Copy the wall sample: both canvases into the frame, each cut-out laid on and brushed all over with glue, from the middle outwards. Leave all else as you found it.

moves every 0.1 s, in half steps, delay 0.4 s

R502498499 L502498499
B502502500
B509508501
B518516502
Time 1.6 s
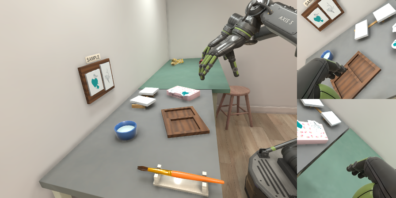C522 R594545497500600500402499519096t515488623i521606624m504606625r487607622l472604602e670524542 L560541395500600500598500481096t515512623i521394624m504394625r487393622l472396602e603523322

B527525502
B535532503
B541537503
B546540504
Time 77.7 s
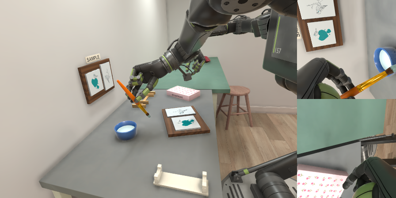C522 R551554471440558445571570497008t515530625i516563625m507544575r490540566l478539559e635504507 L486545369446557438576501435008t515465624i523443625m506442625r490457556l478458551e533483314

L554530502
L527532501
L510526501
L502514499
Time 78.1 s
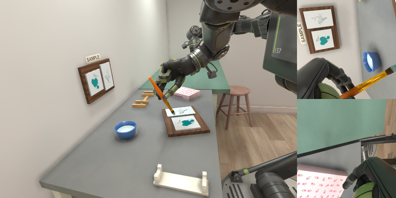C522 R551554472440558445571570497008t515530625i516563625m507544575r490540566l478539559e635504507 L508546371446557438576501435008t515465624i523443625m506442625r490457556l478458551e533482319

Lt501484494m500507498
hold
hold
L501512497
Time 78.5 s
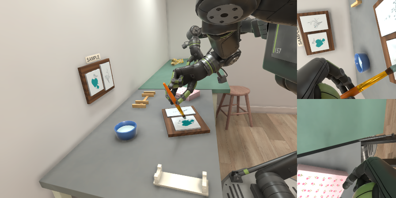C522 R551554471440558445571570497008t515530625i516563625m507544575r490540566l478539559e635504507 L516552372447557438576500435008t515465624i523443625m506442625r490457556l478458551e532486324

L502522496
L512516492
L523504487
L530500484
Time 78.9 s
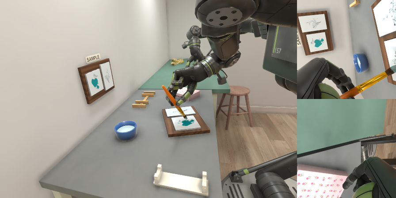C522 R551554471440558445571570498008t515530625i516563625m507544575r490540566l478539559e635504507 L516553372447557438576500435008t515465624i523443625m507442626r490457556l478458551e532487325

L529496483
L524484486
L510476493
L478484510e504482502
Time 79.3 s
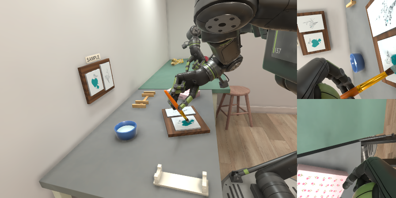C522 R551554471440558445571570497008t515530625i516563625m507544575r490540566l478539559e635504507 L518556370447557438576500435008t515465624i523443625m507442626r490457556l478458551e532490325

L451500523
L462512518
L488518503
L507512488
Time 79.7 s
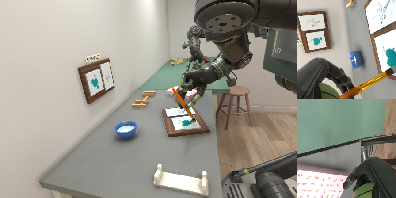C522 R551554471440558445571570498008t515530625i516563625m507544575r490540566l478539559e635504507 L523554368447557438576500435008t514465624i523443625m507442626r490457556l478458551e532489324

L512504478t503483495m499508497
L514498471
L514496471
L512484478
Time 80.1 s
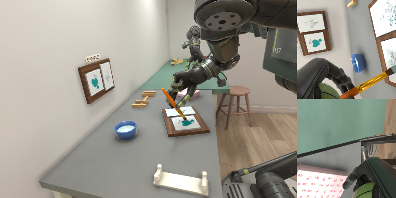C522 R551554472440558445571570497008t515530625i516563625m507544575r490540566l478539559e635503507 L516556372447557437576500435008t514465624i523443625m507442626r490457556l478458551e532489325

L505476489
L491484518
L478498543e502498535
L483512536
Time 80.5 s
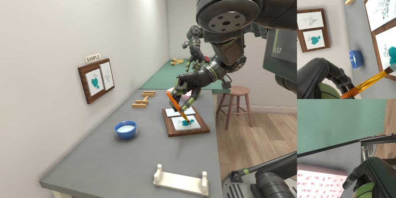C522 R551554471440558445571570498008t515530625i516563625m507544575r490540566l478539559e635503507 L518556367447557438576500435008t515466625i523443625m506442626r490457556l478458551e532489322

L492516510
L497512485
L498504472
L498500468
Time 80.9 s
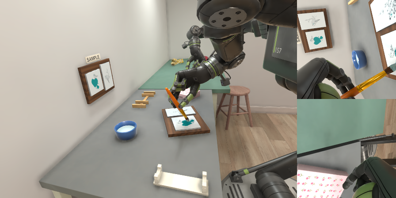C522 R551554471440558445571570498008t515530625i516563625m507544575r490540566l478539559e635504507 L517554370447557438576500435008t515466625i523443625m506442626r490457556l478458551e532487323

L496496469
L497486473
L498476487
L506482523e502488525
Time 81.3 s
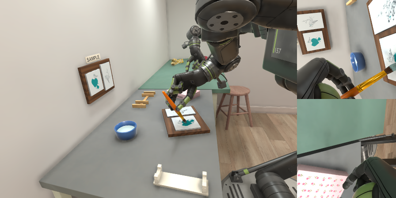C522 R551554471440558445571570497008t515530625i516563625m507544575r490540566l478539559e635504507 L515556369447557438576500435008t515466625i523443625m506442626r490457556l478458551e532489323

L510498551
L509512542
L501518512
L491512487
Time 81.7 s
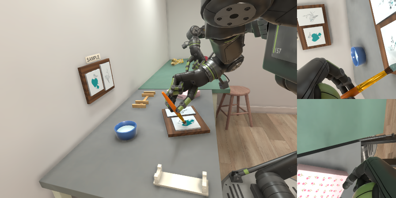C522 R551554471440558445571570498008t515530625i516563625m507544575r490540566l478539559e635504507 L514554364447557438576500435008t515466625i523443625m506442626r490457556l478458551e532487317

L483504475
L478500471
L477496472t502483494i499509497m499507496
L483484478
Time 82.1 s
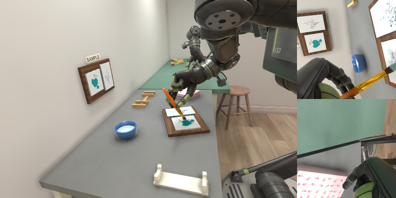C522 R551554472440558445571570497008t515530625i516563625m507544575r490540566l478539559e635504507 L516556372447557437576500435008t515466625i523443625m506442626r490457556l478458551e532489325

L493476490
L521484520e502490528
L541498543e500504560
L532510537
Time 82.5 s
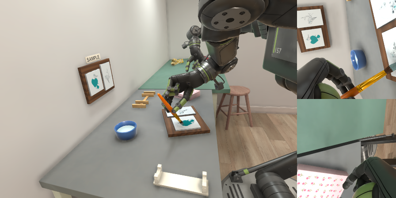C522 R551554471440558445571570498008t515530625i516563625m507544575r490540566l478539559e635504507 L511556367447557438576500435008t515466625i524443625m506442626r490457556l478458551e532488319

L509518511
L487512492
L471504486
L463500484
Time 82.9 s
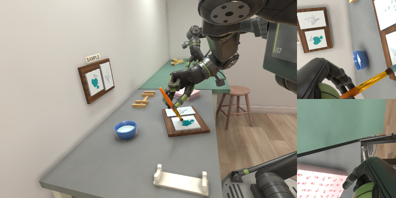C522 R551554471440558445571570498008t515530625i516563625m507544575r490540566l478539559e635503507 L514554370447557438576500435008t515465625i524443625m505442625r490457556l478458551e532486323

L464496486
L473484489
L486476493
L495480496
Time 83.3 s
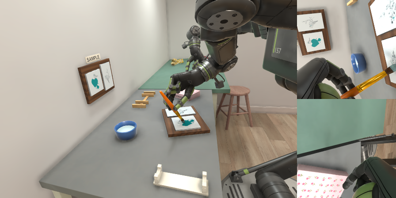C522 R551554471440558445571570498008t515530625i516563625m507544575r490540566l478539559e635504507 L512556371447557438576500435008t515465625i524443625m505442625r490457556l478458551e532488323

hold
hold
hold
L496486498
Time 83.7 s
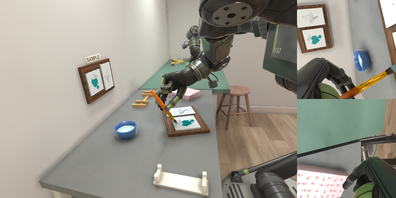C522 R551554471440558445571570498008t515530625i516563625m507544575r490540566l478539559e635504507 L506554369447557438576500435008t515465625i524443625m505442625r490457556l478458551e532486319

L486474497e506478494
L459470496
L433474494
L412482494
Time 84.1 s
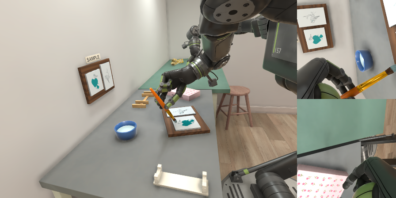C522 R551554472440558445571570497008t515530625i516563625m507544575r490540566l478539559e635504507 L506553369447557438576500435008t515465625i524443625m505442625r490457556l478458551e532486318

L398490496e501502490
L395494494e499506496
L396494495e497512502
L400498495e494518506
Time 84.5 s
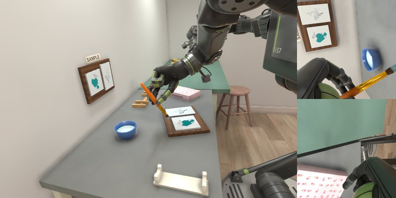C522 R551554472440558445571570497008t515530625i516563625m507544575r490540566l478539559e635503507 L498548368447557438576500435008t515465625i524443625m505442625r490457556l478458551e533482315

L408504496e493524514
L437522499e492530520
L466538503e493530519
L492546506
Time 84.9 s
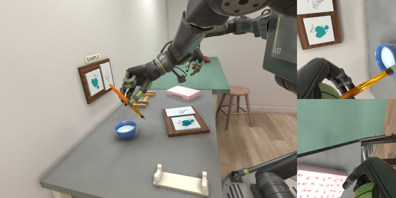C522 R551554471440558445571570497008t515530625i516563625m507544575r490540566l478539559e635504507 L476546368447557437576500436008t515465625i524443625m505442625r490457556l478458551e533484314

L503544505
L505532504
L503520501e497524502
L501508497e498518494
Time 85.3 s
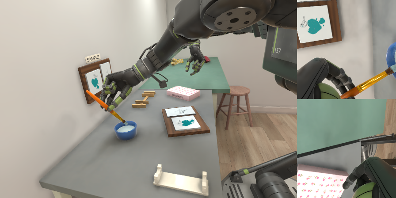C522 R551554471440558445571570497008t515530625i516563625m507544575r490540566l478539559e635504507 L461551368447557437576500435008t515465625i524443625m505442625r490457556l478458551e532489317

L500502493e499514491
L497498492e500506493
L498496494e499504496
L499486496t501483494m501507497
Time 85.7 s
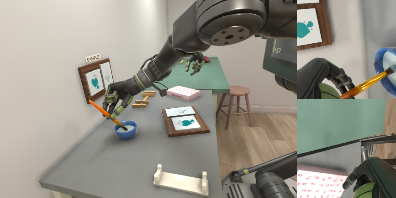C522 R551554472440558445571570497008t515530625i516563625m507544575r490540566l478539559e635504507 L461558369447557438576500435008t515465625i524443625m505442625r490457556l478458551e531495319

L501476497
L501456497
L505444497
L523446499
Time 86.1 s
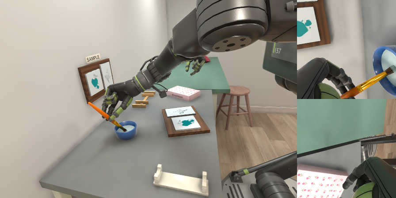C522 R551554471440558445571570497008t515530625i516563625m507544575r490540566l478539559e635503507 L460558368447557438576500435008t515465625i524443625m505442625r490457556l478458551e531497317

L544460502
L572478503e506472491
L595492506e505478497
L605498506e503486498
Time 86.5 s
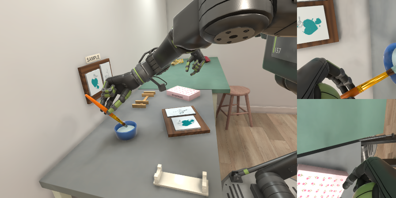C522 R551554471440558445571570497008t515530625i516563625m507544575r490540566l478539559e635503507 L460551368447557438576500435008t515465625i524443625m507442625r490457556l478458551e531493315

L608500507e502488506
L608500507e501490516
L608502507e502482528
L607502505e503484537
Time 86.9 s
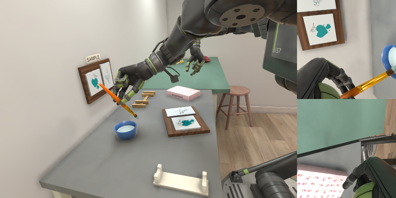C522 R551554471440558445571570498008t515530625i516563625m507544575r490540566l478539559e635503507 L475546369446557438576500435008t515465625i524443625m507442625r490457556l478458551e532487312

L601504507e500492539
L580518504
L554530502
L527534501
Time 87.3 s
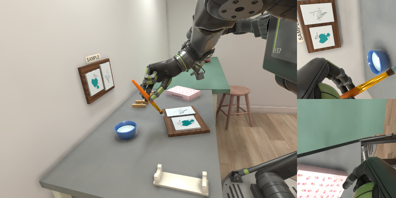C522 R551554471440558445571570498008t515530625i516563625m507544575r490540566l478539559e635504507 L498546370446557438576501435008t515465625i524443625m507442625r490457556l478458551e533484315

L509526499
L501514497
hold
hold
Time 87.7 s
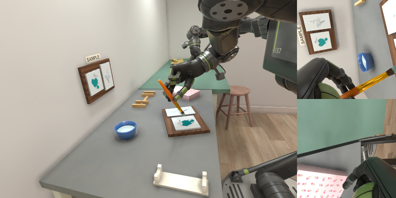C522 R551554472440558445571570497008t515530625i516563625m507544575r490540566l478539559e635504507 L515550372446557438576500435008t515465625i524443625m507442625r490457556l478458551e532486322

hold
L500510500
L497520502
L485516503
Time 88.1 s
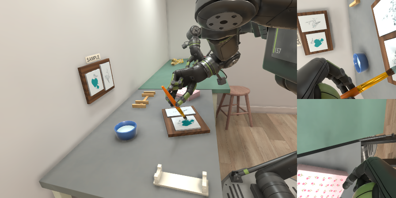C522 R551554471440558445571570498008t515530625i516563625m507544575r490540566l478539559e635504507 L515553372447557438576500435008t515465625i524443625m507442625r490457556l478458551e532488324

L471504503
L461498502t503483494m499508496
L461494502e502490496
L471484503
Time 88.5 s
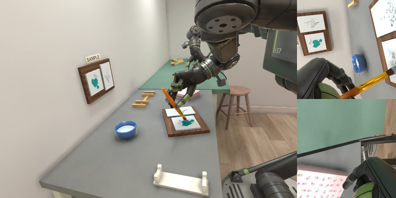C522 R551554471440558445571570498008t515530625i516563625m507544575r490540566l478539559e635504507 L515556372447557438576500435008t515465625i524443625m507442625r490457556l478458551e532490325

L490476499
L534484494
L567498489
L555510492
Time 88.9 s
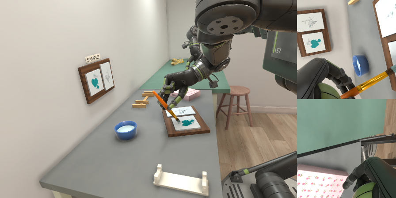C522 R551554471440558445571570498008t515530625i516563625m507544575r490540566l478539559e635504507 L508556373447557438576500435008t515465625i524443625m506442625r490457556l478458551e532490323

L525518498
L514514510
L516504520e501504531
L522498529e504502538
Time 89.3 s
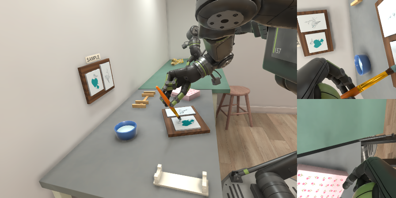C522 R551554471440558445571570497008t515530625i516563625m507544575r490540566l478539559e635504507 L513554372447557438576500435008t516466625i524443625m506442625r490457556l478458551e532488323

L524496529e505504540
L520486523
L507476507
L482484473
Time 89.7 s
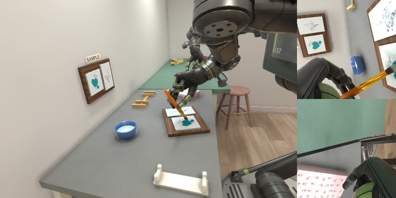C522 R551554471440558445571570498008t515530625i516563625m507544575r490540566l478539559e635504507 L517556375447557438576500435008t515466625i524443625m506442625r490457556l478458551e532491328

L462498446
L468512456
L490518485
L503512512
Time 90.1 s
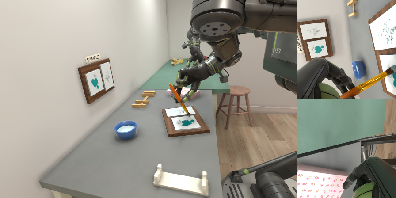C522 R551554472440558445571570497008t515530625i516563625m507544575r490540566l478539559e635504507 L521554379447557438576500435008t516466625i524443625m506442625r490457556l478458551e532490333

L505502526
L505498533
L505496533e505498535
L504486524
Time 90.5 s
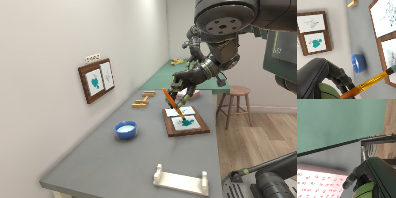C522 R551554471440558445571570498008t515530625i516563625m507544575r490540566l478539559e635504507 L515556372447558438576500435008t516466625i524443625m506442625r490457556l478458551e532490325

L503476508
L497484471
L493498440t502483494i497510496m500507497
L494512451
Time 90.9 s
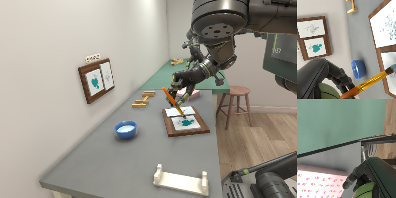C522 R551554472440558445571570497008t515530625i516563625m507544575r490540566l478539559e635504507 L516556379447557438576500435008t516466625i524443625m506442625r490457556l478458551e532492331

L498516482
L495512511
L491504526
L487500531
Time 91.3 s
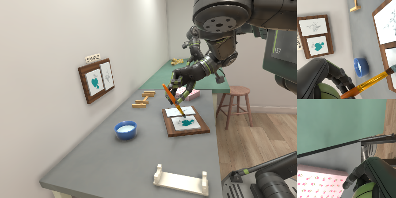C522 R551554472440558445571570497008t515530625i516563625m507544575r490540566l478539559e635504507 L516554374447557438576500435008t516466625i524443625m506442625r490457556l478458551e532489326

L487496531e503496527
L488484522
L496476508
L513484472
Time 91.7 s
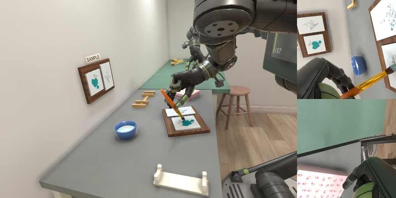C522 R551554472440558445571570497008t515530625i516563625m507544575r490540566l478539559e635504507 L514556375447557438576500435008t515466625i523443625m507442625r490457556l478458551e532491327

L527498443
L522510454
L506516484
L487512506
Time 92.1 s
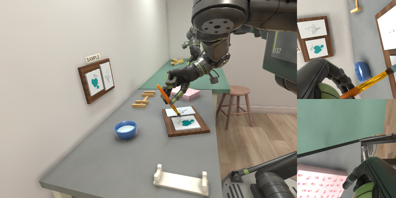C522 R551554472440558445571570497008t515530625i516563625m507544575r490540566l478539559e635504507 L512554380447557438576500435008t515466625i523443625m507442625r490457556l478458551e532490330

L475504517
L470500520
L470496520e502494513
L478486514
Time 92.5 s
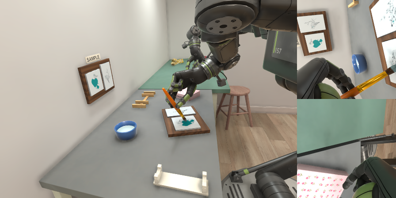C522 R551554471440558445571570498008t515530625i516563625m507544575r490540566l478539559e635504507 L515556372447557438576500435008t515466625i523443625m507442625r490457556l478458551e532490324

L487476509
L495480503
hold
hold
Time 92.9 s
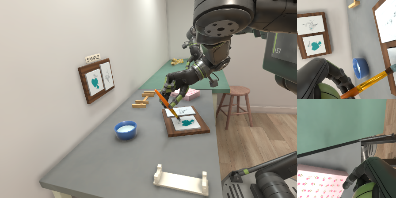C522 R551554472440558445571570497008t515530625i516563625m507544575r490540566l478539559e635504507 L509556376447557438576500435008t515466625i523443625m507442625r490457556l478458551e532491326

hold
L495486496
L487474494
L462470490
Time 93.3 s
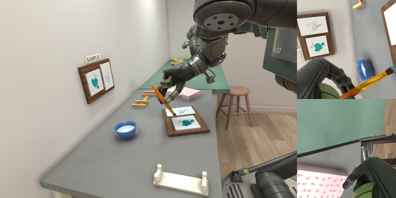C522 R551554471440558445571570497008t515530625i516563625m507544575r490540566l478539559e635503507 L507553378447557438576500435008t515466625i523443625m507442625r490457556l478458551e532488326

L435474481
L412482477e503488464
L401490475e502494470
L397492475e499504474
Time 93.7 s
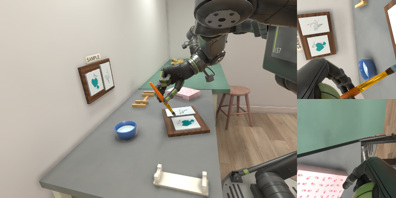C522 R551554472440558445571570497008t515530625i516563625m507544575r490540566l478539559e635503507 L506551377447557438576500435008t515466625i523443625m507442625r490457556l478458551e532487325

L397494475e498510479
L398496474t501483494i499509497m499507497e498512487
L402496476e498512494
L425496481
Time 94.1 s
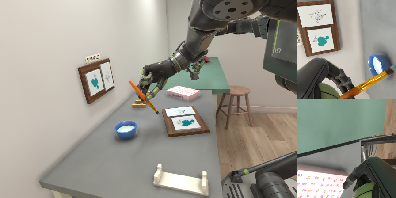C522 R551554471440558445571570498008t515530625i516563625m507544575r490540566l478539559e635504507 L489547373447557437576500435008t515466625i523443625m507442625r490457556l478458551e533485318

L452496486
L478498493
hold
L502498499
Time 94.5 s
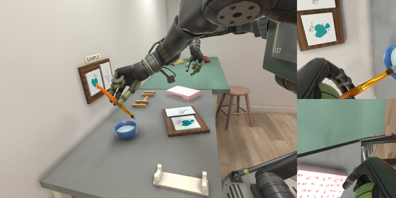C522 R551554471440558445571570497008t515530625i516563625m507544575r490540566l478539559e635504507 L466546369447557437576500435008t515465625i524443625m506442625r490457556l478458551e532487315

hold
L502500499
L503506501
L506516501
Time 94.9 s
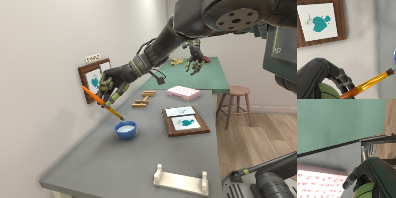C522 R551554471440558445571570497008t515530625i516563625m507544575r490540566l478539559e635504507 L460546367447557438576500435008t515465625i524443626m506442625r490457556l478458551e532489315

L507530503
L508542504
L507542503
L507536503
